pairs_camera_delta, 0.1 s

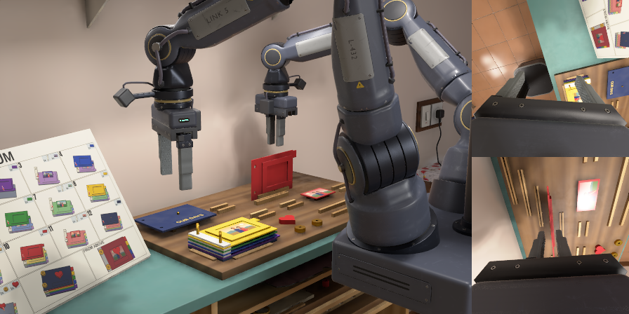R 105 -44 1670, 0 97 24, 69 17 -70, 20. L -105 31 1098, 1 97 24, -40 -22 89, 96. Base. Camera 519, -2 -97 -24

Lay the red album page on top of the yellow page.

R: position x=+1 y=+1 z=+0 rotation rx=+0.1 ry=+0.1 rz=-0.1 | L: position x=+0 y=+0 z=+0 | base forward=+0 left=+0 turn_left=+0.0
